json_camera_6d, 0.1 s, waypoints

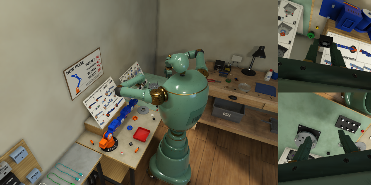R 302 -147 1978, 0 79 61, 14 61 -78, 65. L -71 -5 1836, -41 62 67, -34 58 -74, 29. Base. Camera 1354, -1 -79 -62
{"right": {"position": [0.302, -0.147, 1.978], "rotation": [0.990, -0.084, 0.116, 0.143, 0.609, -0.780], "gripper": 0.065}, "left": {"position": [-0.071, -0.005, 1.836], "rotation": [0.845, 0.534, 0.023, -0.345, 0.576, -0.741], "gripper": 0.029}, "base": [0.000, 0.000, 0.000]}

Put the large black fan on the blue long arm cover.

{"right": {"position": [0.302, -0.147, 1.978], "rotation": [0.988, -0.093, 0.121, 0.152, 0.608, -0.779], "gripper": 0.065}, "left": {"position": [-0.107, 0.049, 1.769], "rotation": [0.841, 0.541, 0.013, -0.351, 0.565, -0.747], "gripper": 0.000}, "base": [0.000, 0.000, 0.000]}
